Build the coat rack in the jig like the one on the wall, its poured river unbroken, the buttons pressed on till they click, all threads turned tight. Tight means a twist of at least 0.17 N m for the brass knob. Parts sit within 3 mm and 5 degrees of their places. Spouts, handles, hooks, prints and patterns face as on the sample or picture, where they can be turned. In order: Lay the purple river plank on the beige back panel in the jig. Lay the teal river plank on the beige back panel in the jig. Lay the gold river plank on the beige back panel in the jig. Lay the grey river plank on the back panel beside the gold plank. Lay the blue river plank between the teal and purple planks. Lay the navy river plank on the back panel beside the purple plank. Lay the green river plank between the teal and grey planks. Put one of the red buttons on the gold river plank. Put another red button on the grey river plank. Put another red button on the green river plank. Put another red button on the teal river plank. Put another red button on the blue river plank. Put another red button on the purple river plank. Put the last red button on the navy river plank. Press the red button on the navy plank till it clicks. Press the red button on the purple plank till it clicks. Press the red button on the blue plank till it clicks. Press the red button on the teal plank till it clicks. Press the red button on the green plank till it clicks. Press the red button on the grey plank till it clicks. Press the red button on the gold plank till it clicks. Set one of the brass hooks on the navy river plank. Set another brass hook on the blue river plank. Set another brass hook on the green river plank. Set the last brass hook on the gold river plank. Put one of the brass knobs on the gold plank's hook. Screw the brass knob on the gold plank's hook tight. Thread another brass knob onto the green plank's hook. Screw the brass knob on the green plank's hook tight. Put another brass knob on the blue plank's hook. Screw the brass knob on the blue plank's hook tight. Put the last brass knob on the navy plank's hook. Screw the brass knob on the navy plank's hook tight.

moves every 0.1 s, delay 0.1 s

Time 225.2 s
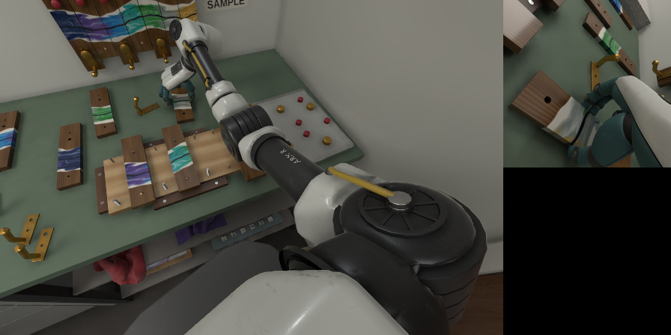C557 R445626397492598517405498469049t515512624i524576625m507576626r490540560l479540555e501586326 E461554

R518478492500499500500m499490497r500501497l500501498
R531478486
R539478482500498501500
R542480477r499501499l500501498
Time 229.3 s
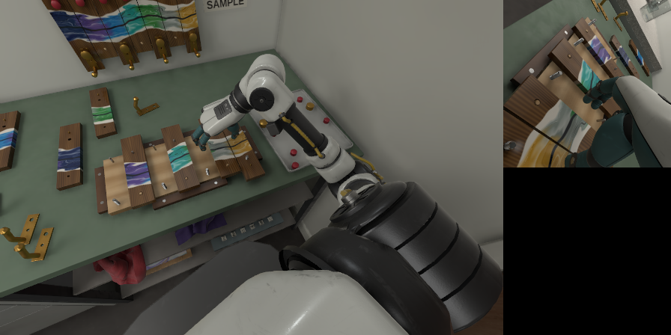C557 R482613348489597521408498461077t514500625i524592626m506592626r490542560l478540554e563607312 E461554

R500491543496510499500r500499504l501499504
R500495550495512498500r500501503
R500496550495511498500r500500502
R500497550495511499500r500500502l500500501
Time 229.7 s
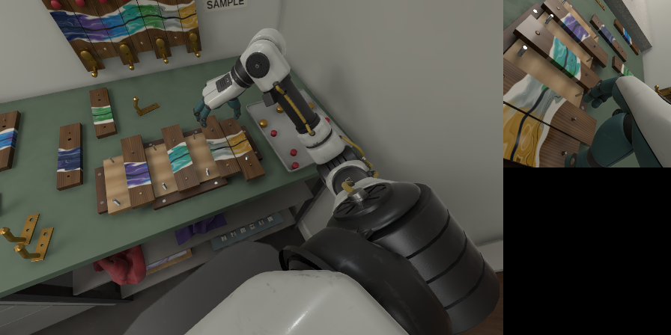C557 R483610366494599516403498475077t514501625i524592626m506593626r490541565l479539559e552604319 E461554

R501497549496512499500
R502496549496512499500
R502496550496511499500
R501496551496511499500
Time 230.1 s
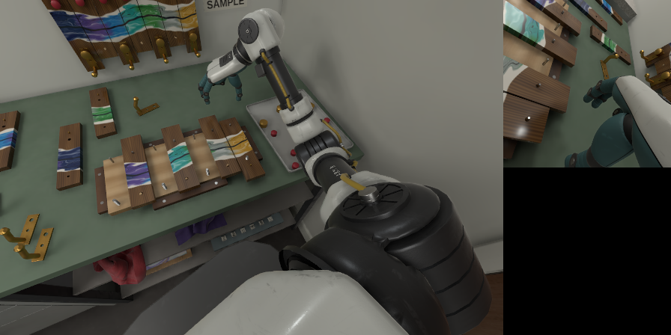C557 R483610384497599509401498489077t514501625i524592626m506593626r490540566l479539560e542600325 E461554

R501497550496512500500
R501496545496511500500
R502497539497509500500
R501497529499507500500
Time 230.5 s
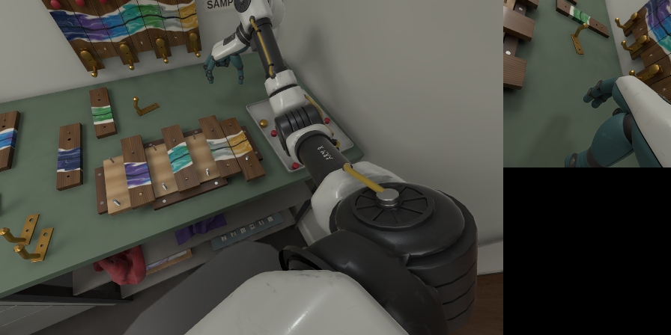C557 R484609407498600501400498506077t514501625i524592626m506593626r490540566l479539560e526583335 E461554

R501497519500505500500
R500497509
hold
hold
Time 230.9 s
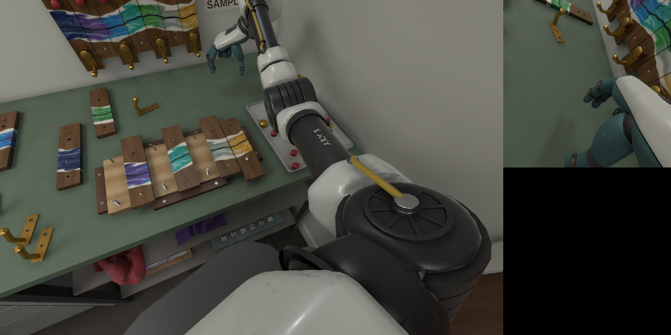C557 R484608414497600500401497512077t514501625i524592626m506593626r490540566l479539560e523576338 E461554

hold
hold
hold
R501498498
hold
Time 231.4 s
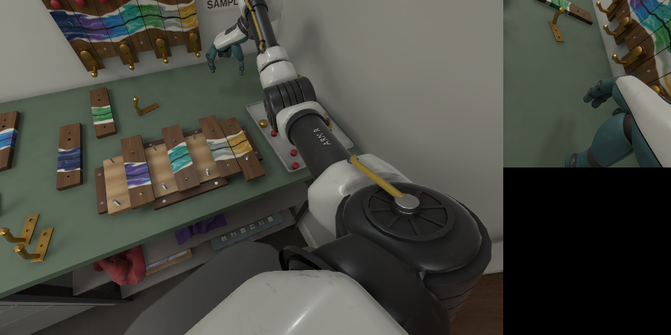C557 R484609414498600500401498512077t514501625i524592626m506593626r490540566l479539560e522576338 E461554

hold
hold
B502504504
B506514516
B511529532
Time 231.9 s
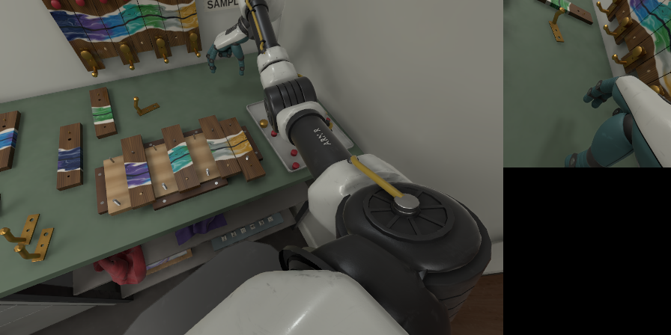C557 R484609414497600500401497512077t514501625i524592626m506593626r490540566l479539560e519576337 E461554

R494497496500500499500 B515542546
B518550554
B519551556
B518547552
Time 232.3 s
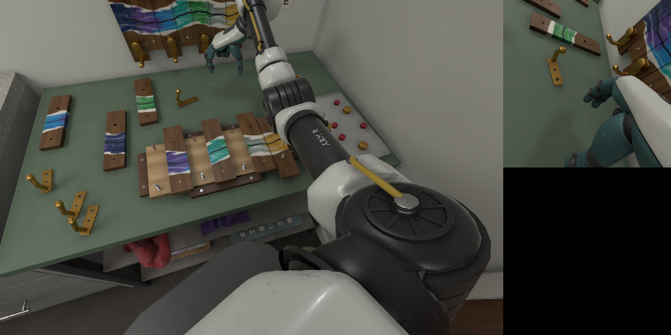C558 R483608414498600500401498512077t514501625i524592626m506593626r490540566l479539560e517576337 E461554

R507498499 B514538542
B509525527
B504511513
B506508512
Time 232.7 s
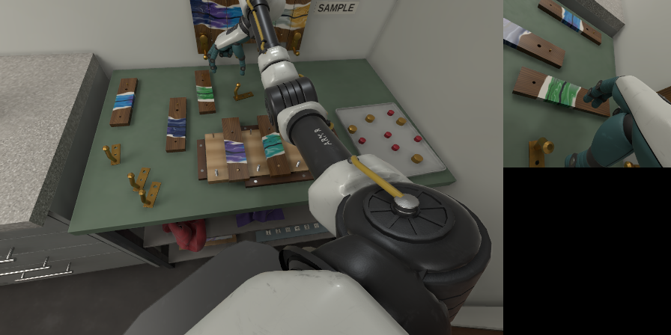C557 R487608415499600500401499512077t514501625i524592626m506593626r490540566l479539560e525576338 E462554

B514517524
B523530540
B529541551
B532545556
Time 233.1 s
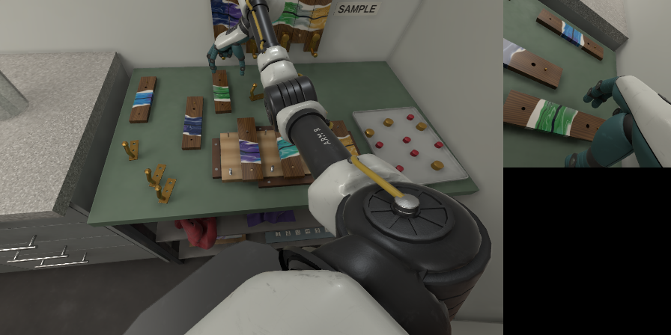C558 R483608414497600500401497512077t514501625i524592626m506593626r490540566l479539560e513576337 E461554

B531545556
B527538548
B519527535
B509513518
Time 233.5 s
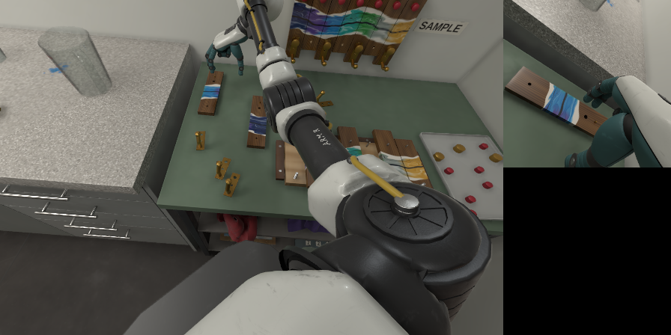C557 R486608414499600500401499512077t514501625i524592626m506593626r490540566l479539560e523576337 E462554

hold
hold
hold
hold
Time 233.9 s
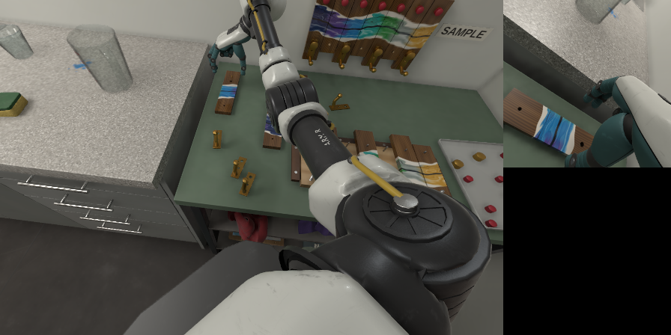C557 R486608414498600500401498512077t514501625i524592626m506593626r490540566l479539560e523576338 E461554

hold
hold
hold
hold
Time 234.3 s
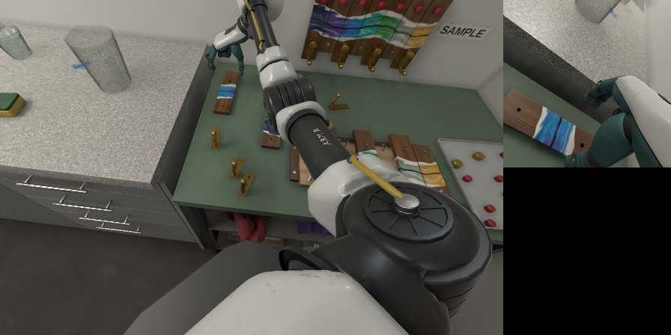C557 R484608414498600500401498512077t514501625i524592626m506593626r490540566l479539560e523576338 E461554

hold
hold
E497500
E479500
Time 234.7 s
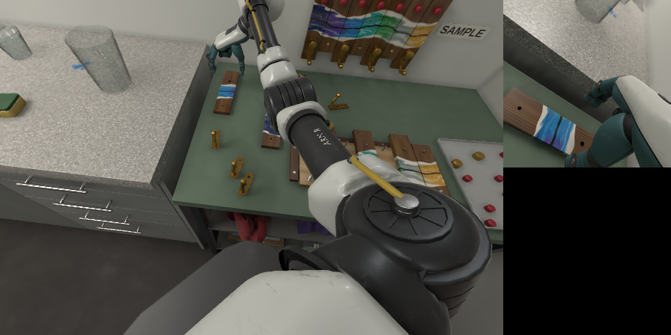C557 R485609414498600500401498512077t514501625i524592626m506593626r490540566l479539560e522576338 E461554

E449500
E416500
E392500
E383500
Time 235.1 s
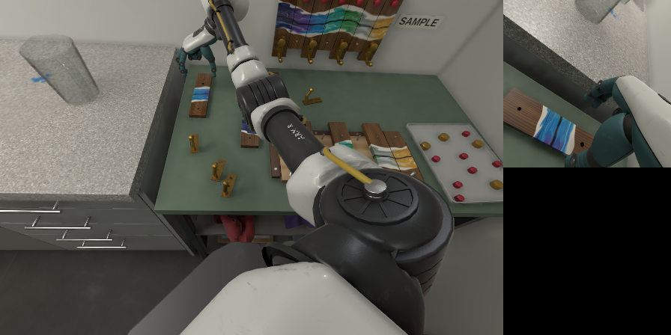C557 R444609406498600499401498489077t514501625i524592626m506593626r490540566l479539560e498576340 E448554

E393500
E421500
hold
hold
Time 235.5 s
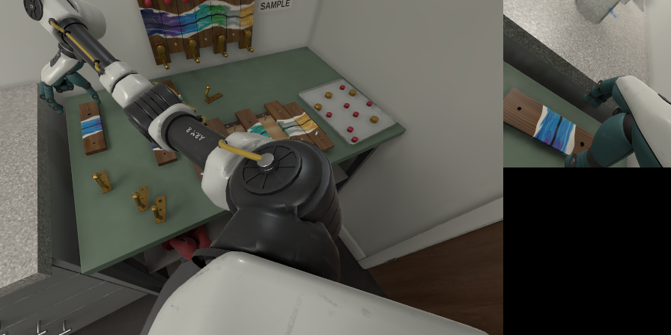C555 R380609370498600499413498451077t514501625i524592626m506593626r490540566l479539560e456577331 E425554

hold
hold
hold
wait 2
R501513496t501503500i500496500m500496500
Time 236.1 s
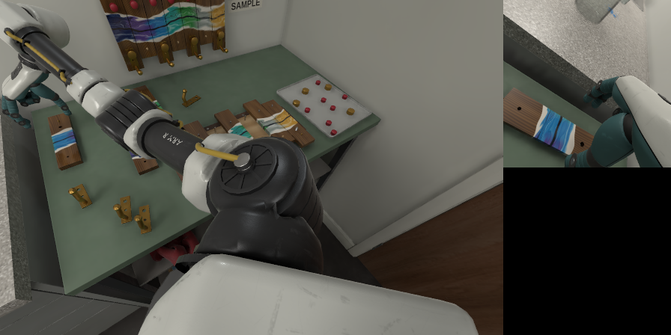C555 R371609362498600499416498445077t514501625i524592626m506593626r490540566l479539560e449577328 E421554

R501528495
R501536495t500504500i500496500m500496500
R501533497t500504500i500496500m500495500
R501526497i500496500m500495500
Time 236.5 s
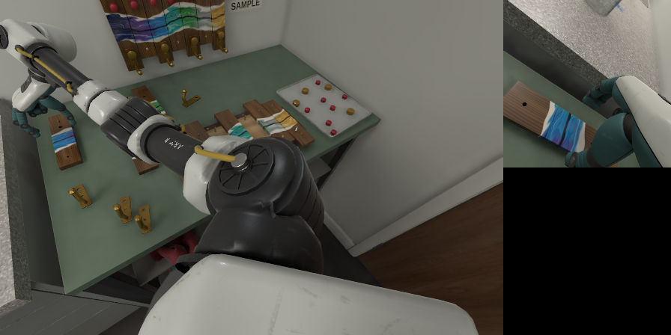C555 R371619361499600498416498445070t515504625i523588626m506589626r490540566l479539560e450581326 E421554

R501517498t500503500i500496500m500495500
R501507498t500503500i500496500m500495500
Rt500503500i500496500m500495500
Rt500504500i500495500m500494500
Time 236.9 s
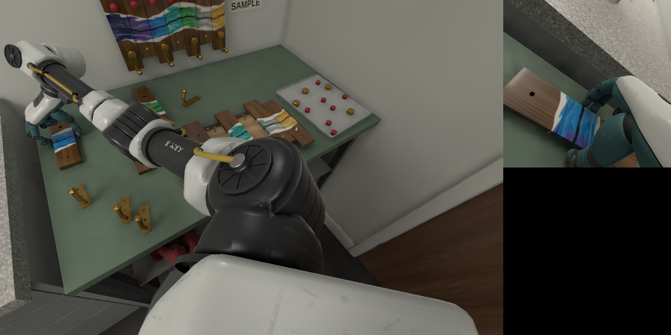C555 R371628361498600498416498445059t515508625i523583626m506582626r490540566l479539560e450582325 E421554

Rt500504500i500495500m500494500
Rt500504500i500495500m500494500
Rt500499500i500495500m500499500
Rt500500499i500499500m500498499
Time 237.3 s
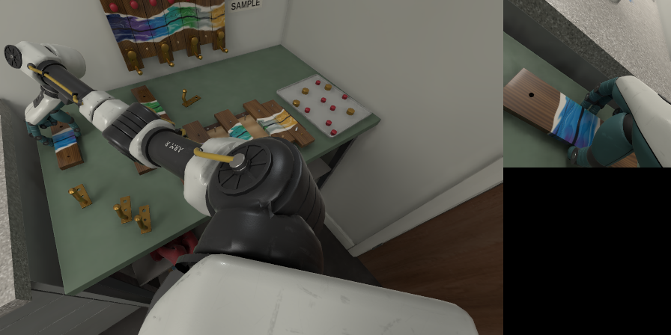C555 R371628361498600499416498445052t515510625i523577626m506577626r490540566l479539560e450582325 E421554

Rt500508499i500498499m500496498r500500499l500500499
Rt501516499i500495499m500493498r500500497l501500497
Rt501520498i499492499m500491498
Rt501518498r500500497l501501497
Rt501519498i499490499m500489498r500500497l501500497
